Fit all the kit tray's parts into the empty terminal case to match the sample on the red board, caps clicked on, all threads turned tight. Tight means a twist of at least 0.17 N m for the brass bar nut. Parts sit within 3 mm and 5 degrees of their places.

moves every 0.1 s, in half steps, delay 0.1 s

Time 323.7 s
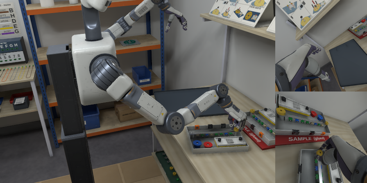C526 R610693518499600501587501451011t517529624i515565626m507545570r490542562l478541556e521655480 L549590631500600500403500477096t515512623i521394624m504394625r487393622l472396602e467587665

Rt493498500i506502500
Rt487502500i512498500
Rt485506500i515494500
Rt489508500i510493500
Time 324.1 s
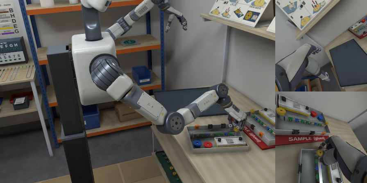C526 R609693518499600501587501451014t508527625i524567626m507545570r490542562l478541556e521655480 L549590631500600500403500477096t515512623i521394624m504394625r487393622l472396602e467587665

Rt497509499i502492499
Rt505510499i496490498
Rt508510498i494489497
Rt509506500i495493498
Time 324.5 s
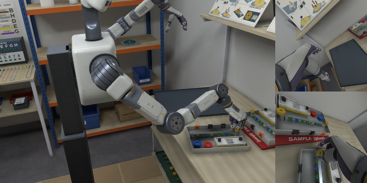C526 R609693518499600501587501451001t502536624i529559625m507545570r490542562l478541556e521655480 L549590631500600500403500477096t515512623i521394624m504394625r487393622l472396602e467587665

Rt509506499
Rt509506499i495494498
Rt510506498i494494497
Rt511506498i493494497
Rt512507498i494493497
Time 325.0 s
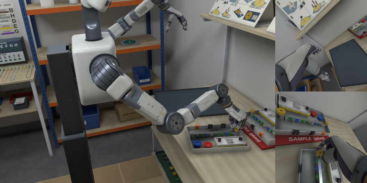C526 R610693518499600501587501451004t505534624i525561626m507545570r490542562l478541556e521655480 L549590631500600500403500477096t515512623i521394624m504394625r487393622l472396602e467587665

Rt512508497i495492497
Ri496491497
Rt508511497
Rt504499500i497501500
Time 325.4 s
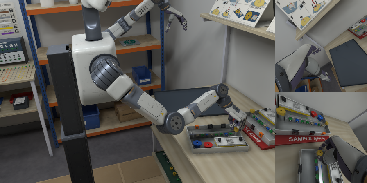C526 R610693518499600501587501451009t514530624i517564626m507545570r490542562l478541556e521655480 L549590631500600500403500477096t515512623i521394624m504394625r487393622l472396602e467587665

Rt503496500i498504500
Ri499504500
Rt496497500i504503500
Rt489500500i510500500
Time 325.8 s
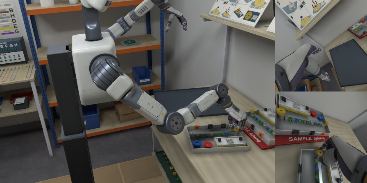C526 R609693518499600501587501451014t518527624i515567626m507545570r490542562l478541556e521655480 L548590631500600500403500477096t515512623i521394624m504394625r487393622l472396602e467587665

Rt484505500i514495500
Rt486507500i513493500
Rt494509499i506492499
Rt502510499i498491498
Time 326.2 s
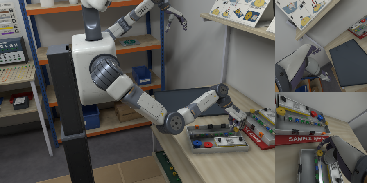C526 R609693518499600501587501451010t502530625i529564626m507545570r490542562l478541556e521655480 L549590631500600500403500477096t515512623i521394624m504394625r487393622l472396602e467587665

Rt508511499i494489498
Rt509507500
Ri496493498
Rt509506499i495494497
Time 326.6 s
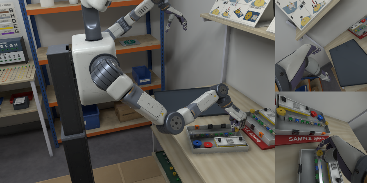C526 R609693518499600501587501451001t503535624i529558626m507545570r490542562l478541556e521655480 L548590631500600500403500477096t515512623i521394624m504394625r487393622l472396602e467587665

Rt510506498i494494497
Rt511506498i493494497
Rt511507497i493493497
Rt512508497i494492497
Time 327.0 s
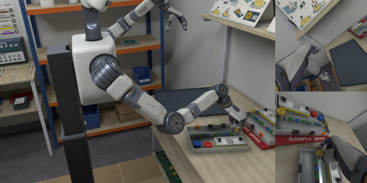C526 R610693518499600501587501451006t506532624i523562626m507545570r490542562l478541556e521655480 L549590631500600500403500477096t515512623i521394624m504394625r487393622l472396602e467587665

Rt511509497i495491497
Rt510510497
Rt505500500i497500500
Rt503498500i498503500
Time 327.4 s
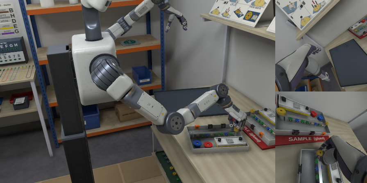C526 R610693518499600501587501451009t514530624i517564626m507545570r490542562l478541556e521655480 L549590631500600500403500477096t515512623i521394624m504394625r487393622l472396602e467587665

Rt502496500i499504500
Rt498497500i501503500
Rt492499500i508501500
Rt486503500i513497500
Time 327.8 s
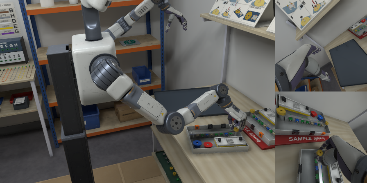C526 R609693518499600501587501451015t516526624i516568626m507545570r490542562l478541556e521655480 L549590631500600500403500477096t515512623i521394624m504394625r487393622l472396602e467587665

Rt485506500i514494500
Rt490508499i508493499
Rt499509500i501491499
Rt506510499i496490498
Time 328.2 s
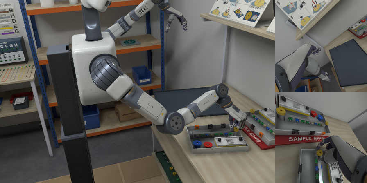C526 R609693518499600501587501451007t501531624i530563626m507545570r490542562l478541556e521655480 L549590631500600500403500477096t515512623i521394624m504394625r487393622l472396602e467587665

Rt508510499i494490498
Rt509506499i495493498
hold
Rt509505499i495494497
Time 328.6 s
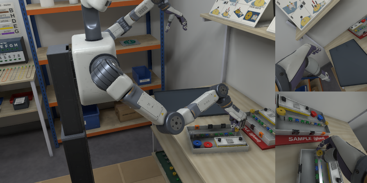C526 R609693518499600501587501451001t503535624i528559626m507545570r490542562l478541556e521655480 L548590631500600500403500477096t515512623i521394624m504394625r487393622l472396602e467587665

Rt510506498i494494497
Rt511506498i493494497
Rt512507498i494493497
Rt511509497i494492497
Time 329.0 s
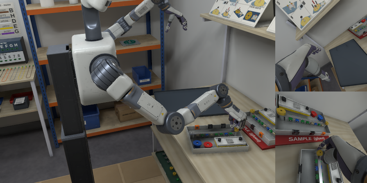C526 R610693518499600501587501451007t507532624i522562626m507545570r490542562l478541556e521655480 L549590631500600500403500477096t515512623i521394624m504394625r487393622l472396602e467587665

Rt510510497
Rt508511497
Rt504499500i498501500
Rt503496500i498504500
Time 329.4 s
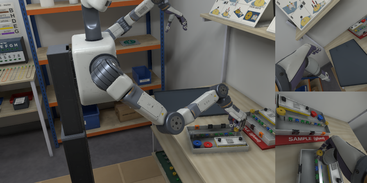C526 R610693518499600501587501451009t515530624i516564626m507545570r490542562l478541556e521655480 L549590631500600500403500477096t515512623i521394624m504394625r487393622l472396602e467587665

Rt501496500i499504500
Rt495497500i505502500
Rt488501500i511499500
Rt484505500i514495500
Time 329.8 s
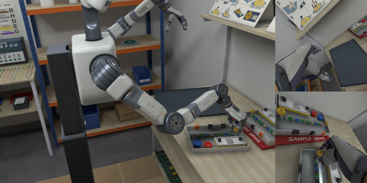C526 R609693518499600501587501451015t516526625i516568626m507545570r490542562l478541556e521655480 L549590631500600500403500477096t515512623i521394624m504394625r487393622l472396602e467587665

Rt488508500i511493500
Rt496509499i505492499
Rt504510499i498490498
Rt508511498i494489497
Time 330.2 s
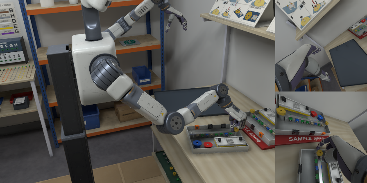C526 R609693518499600501587501451005t501533625i531561626m507545570r490542562l478541556e521655480 L549590631500600500403500477096t515512623i521394624m504394625r487393622l472396602e467587665

Rt509506499i495493498
Ri495494498
Rt509506499i495494498
Rt510506499i495494498
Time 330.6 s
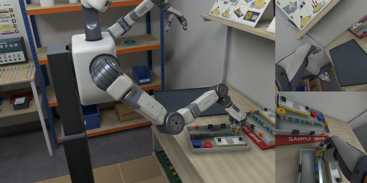C526 R610693518499600501587501451002t504535624i527559626m507545570r490542562l478541556e521655480 L549590631500600500403500477096t515512623i521394624m504394625r487393622l472396602e467587665

Rt511506498i494494497
Rt512507498i494493497
Rt511508497i493492497
Rt510509497i494491497
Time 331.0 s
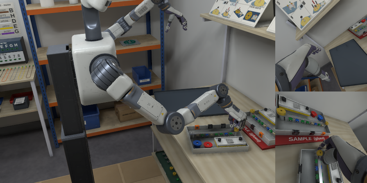C526 R610693518499600501587501451008t510531624i520563626m507545570r490542562l478541556e521655480 L549590631500600500403500477096t515512623i521394624m504394625r487393622l472396602e467587665

Rt509510497
Rt505500500i497500500
Rt503497500i499503500
Rt501496500i499504500
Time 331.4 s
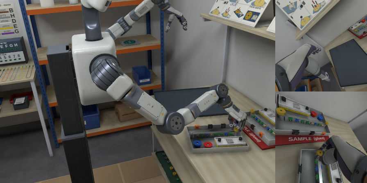C526 R610693518499600501587501451011t517529625i515565626m507545570r490542562l478541556e521655480 L549590631500600500403500477096t515512623i521394624m504394625r487393622l472396602e467587665

Rt497497500i502503500
Rt491499500i509501500
Rt485504500i514496500
Rt485507500i514493500
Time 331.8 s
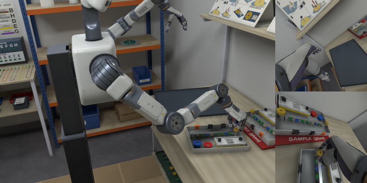C526 R609693518499600501587501451014t509527625i523567626m507545570r490542562l478541556e521655480 L549590631500600500403500477096t515512623i521394624m504394625r487393622l472396602e467587665

Rt492508499i507492499
Rt501510499i500491498
Rt508511499i495490498
Rt508510499i494490498
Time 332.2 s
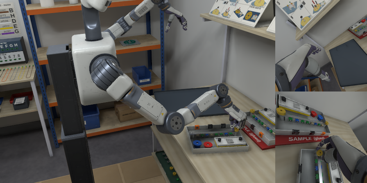C526 R609693518499600501587501451002t501535624i530559625m507545570r490542562l478541556e521655480 L549590631500600500403500477096t515512623i521394624m504394625r487393622l472396602e467587665

Rt509506499i495493498
hold
Rt510506499i495494497
Rt510506499i494494497
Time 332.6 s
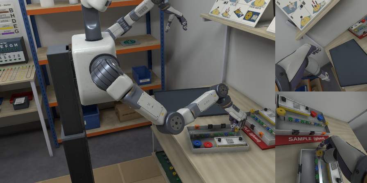C526 R610693518499600501587501451002t503535624i527559626m507545570r490542562l478541556e521655480 L549590631500600500403500477096t515512623i521394624m504394625r487393622l472396602e467587665

Rt511506498i493494497
Rt512507498i494493497
Rt511508497i494492497
Rt510509497
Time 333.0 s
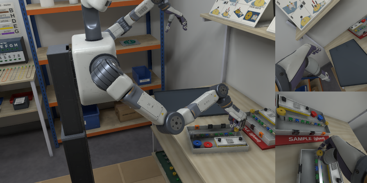C526 R610693518499600501587501451008t511531625i520563626m507545570r490542562l478541556e521655480 L549590631500600500403500477096t515512623i521394624m504394625r487393622l472396602e467587665

hold
Rt503507498i499494498
Rt501500499i499501499
Rt501496500i500505500
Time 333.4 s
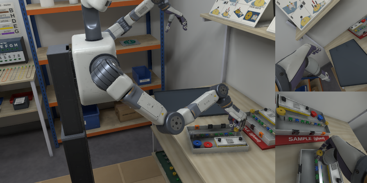C526 R610693518499600501587501451010t514530624i516564626m507545570r490542562l478541556e521655480 L549590631500600500403500477096t515512623i521394624m504394625r487393622l472396602e467587665

Rt501496500
hold
Ri499501500
hold
Ri501500500
Ri499500500m500500502r500499502l500499501
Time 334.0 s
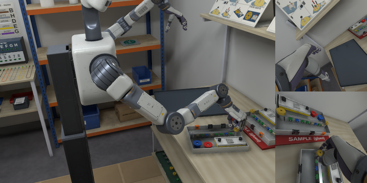C526 R609693518499600501587501451016t515526624i516569625m507545570r490542562l478541556e521655480 L549590631500600500403500477096t515512623i521394624m504394625r487393622l472396602e467587665

Rm499499504r500500502l500498503
Rr500500502
Rt500497500i500502500r500500502l501499503
R500498500i500502500m500500501
R500494500
R500488500r500499501
